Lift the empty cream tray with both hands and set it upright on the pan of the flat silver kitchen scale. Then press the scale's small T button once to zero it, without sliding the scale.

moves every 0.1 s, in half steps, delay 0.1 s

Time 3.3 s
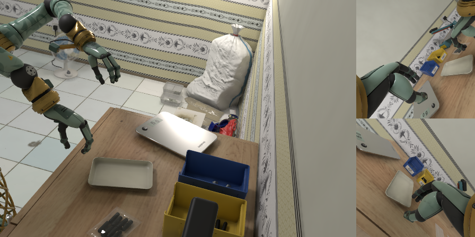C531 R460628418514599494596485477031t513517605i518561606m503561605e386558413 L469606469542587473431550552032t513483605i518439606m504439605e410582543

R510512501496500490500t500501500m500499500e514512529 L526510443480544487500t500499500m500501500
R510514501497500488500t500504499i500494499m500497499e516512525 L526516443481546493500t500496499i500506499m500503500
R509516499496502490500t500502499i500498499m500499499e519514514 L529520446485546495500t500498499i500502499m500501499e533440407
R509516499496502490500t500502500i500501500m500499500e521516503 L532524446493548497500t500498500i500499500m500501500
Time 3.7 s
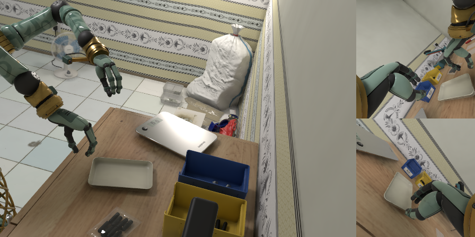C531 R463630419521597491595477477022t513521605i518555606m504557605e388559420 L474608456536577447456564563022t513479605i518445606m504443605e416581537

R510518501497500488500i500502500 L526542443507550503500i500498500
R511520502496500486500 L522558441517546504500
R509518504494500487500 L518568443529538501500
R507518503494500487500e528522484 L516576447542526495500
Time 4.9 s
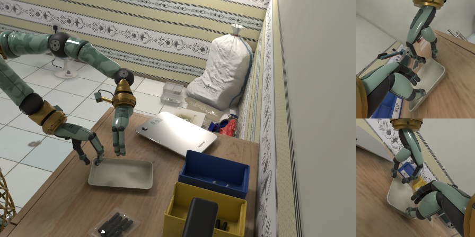C531 R469638420539591483588458477020t513523605i518556605m504556605e397567416 L484638433515595474497527596020t513477605i518444605m504444605e430592489

hold
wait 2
R494500499
hold
hold
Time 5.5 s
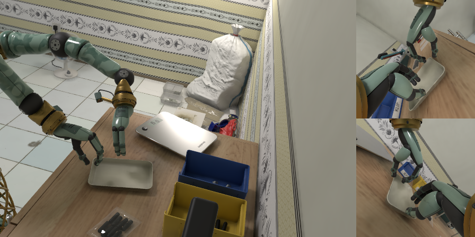C531 R469638419539591483588458477020t513523605i518556605m504556605e397567416 L485638433515595474496527596020t513477605i518444605m504444605e430592489

hold
R494512499499498498500 L489514502502500499500
R494526499e521524484 L488528503
R496530500e524528482 L489530502
R497528499t500505500i500497500m500496500e522526486 L493528500t500495500i500503500m500505500
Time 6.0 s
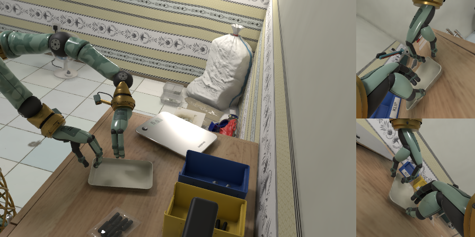C531 R468641419539590483588458478020t513523605i518556605m504556605e399569414 L484641434516595474497526596020t513477605i518444605m504444605e431592489

R497520499i500496500m500495500e518520491 L494522502i500504500
R497512499t500505500i500496500m500495500 L494512502t500495500i500504500m500506500
Rt500505500i500496500m500495500 L491504501t500495500i500504500m500506500
Rt500505500i500496500m500495500 Lt500495500i500504500m500506500
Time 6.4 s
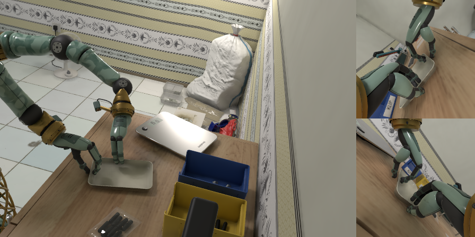C531 R468646419539590483588458478011t513528605i518552605m504551605e402572412 L484646434516595474497526596011t513472605i518448605m504449606e431594489

Rt500505500i500496500m500495500 L494500502t500495500i500504500m500506500
Rt500505500i500495500m500494500 Lt500495500i500505500m500506500
Rt500500499i500495500m500500499 Lt500495500i500505500m500501499
Ri500495500 Lt500499500i500505500
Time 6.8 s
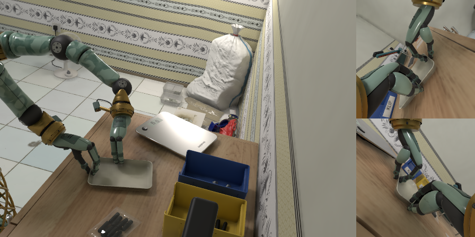C531 R468646419539590483588458478003t513532605i518547605m503548606e402572412 L483646433516595474497526596001t513467605i518453605m504454606e431594489

Rt500506498i500499499m500496498 Lt500496498i500502499m500504498
Rt501512497i500496498m500493498 Lt501490496i499505497m500507498
Rt501518494i499493496m500492497 Lt501484493i499509495m500508497
Rt502518493i499491496m501491496 Lt502482493i499510496m501508497
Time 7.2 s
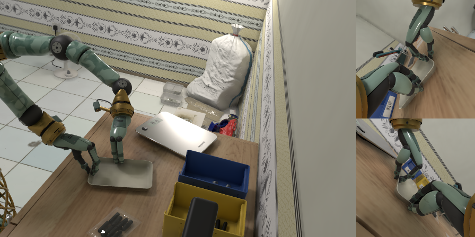C531 R468646419539590483588458478001t513533604i518544605m503547606e402572412 L484646433516595474497526596000t513466605i518454605m503455606e431594489

R497500499i499492496m501491496 Lt502483493m501508496
hold
R497496499 L494494502
R497488499498500497500 L494486502499498498500
R496476500497500495500 L492478503495498496500
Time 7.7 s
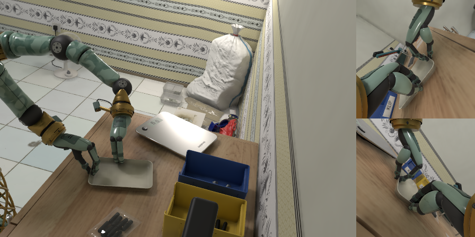C531 R468646419539590483588458478000t512534604i517543604m504547606e402572412 L484646433516595474497526596000t513465604i517455605m504455606e431594489

R496466500494500494500 L492468503494500494500
R497462502494502494500 L492462503494500494500
R497464502495502496500 L494462502495500496500
R497470499 L494470502
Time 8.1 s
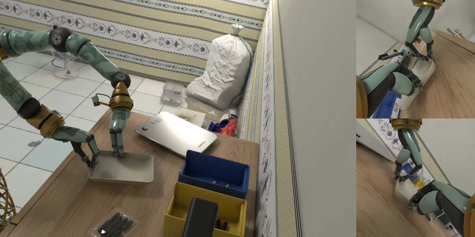C531 R468639419543588480586454480000t512534604i517543604m504548606e399568413 L483639434519594471497530595000t513465604i517455605m504455606e430588492

R497478499 L496480500
R499488498 L496488500
R499496498
R497498499
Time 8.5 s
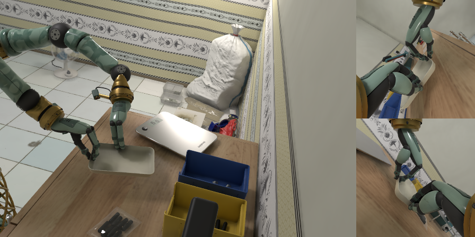C531 R468634420543588479586453480000t512534604i517544604m504548606e396566414 L483634434520593470497531595000t513465604i517455605m504455606e429586492

Rt504516494m500490496
hold
hold
hold
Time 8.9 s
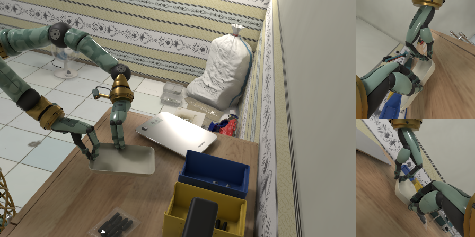C531 R468634420543588479586453480000t512534604i517543604m503547607e396566414 L483634434520593470497531595000t513465604i517455605m504455606e429586492

L491500501
hold
L491500501
L493500500
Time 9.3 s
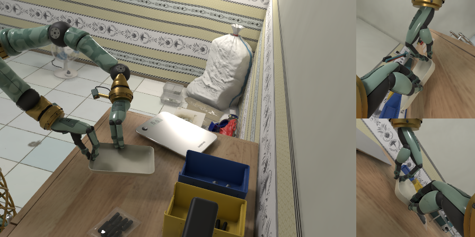C531 R468634419543588479586453480000t512534605i517543604m503547607e396566414 L483634434520593470497531595000t513465604i517455605m504455606e429585493

hold
Ri500493498m501490495
R503500505501496497500 L498500508500496500500
R511498514501492497500 L503498519499492498500
R520498528500490500500 L512498533499488498500
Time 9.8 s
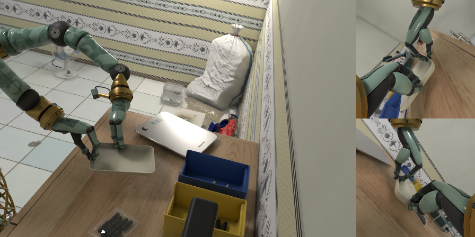C531 R469634420544587479586452481000t512534605i518543605m504547607e396566414 L483634434520593470496531595000t513465604i517455605m504455606e429585493

R530498540500484500500 L517498546500484500500
R541498550500478500500 L524498560500480500500
R548500557500474500500t505518493i499494497 L531498571500474500500
R552502562500474500500 L535500573500472500500
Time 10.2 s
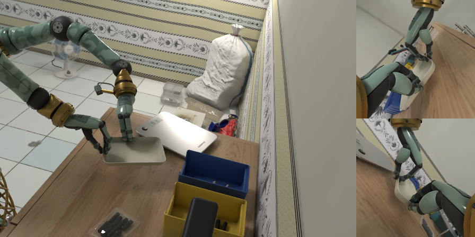C531 R476634428546588485588453492000t512533605i518542605m504547606e399569415 L488634444524593472485532594000t513466604i517455605m504456606e429583499

R553502561502474499500e533550507 L535504573500472500500
R553504561502472499500e537560502 L534506571502472499500
R553508557502474499500e536568508 L533508567502474499500
R546508549501478497500e531568516 L529508557500478500500
